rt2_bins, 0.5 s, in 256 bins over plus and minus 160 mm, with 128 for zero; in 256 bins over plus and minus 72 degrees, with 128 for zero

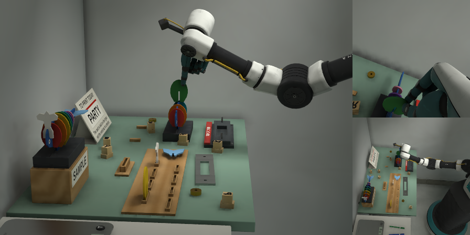R 489 -651 968, 19 -17 -97, -49 -87 5, 0, tips 15 38 124, 16 53 126, 6 45 64, -10 42 57, -22 42 52. Base. Camera 1030 1003 1326, -29 -92 -26, -95 30 0

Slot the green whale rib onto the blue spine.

0 128 128 93 127 128 128 255 128 128 128 128 128 128 128 128 128 128 128 128 128 128 128 128 128 128
